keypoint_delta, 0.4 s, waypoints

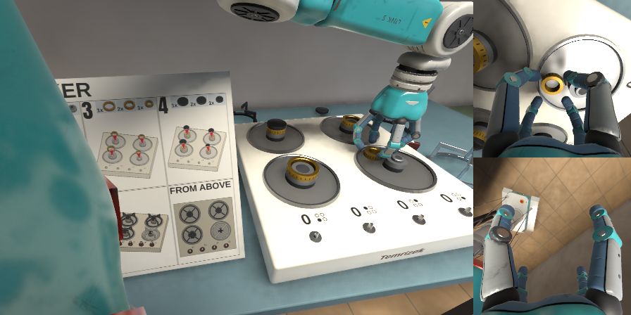R 407 -6 -234, 0 100 1, 15 1 -99, 126, tips 0 -73 123, 72 0 123, 0 72 123, -72 0 123. L 302 250 364, -1 100 -1, 97 0 -25, 49, tips 0 31 123, 31 0 123, 0 -31 124, -31 0 123. Base. Head 52 38. Camera 341, 0 61 79, 100 0 0

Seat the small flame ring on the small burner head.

R500500500 L500512500496500501505500499t500498500i498500500m500502500r502500500 B500500500 E499500
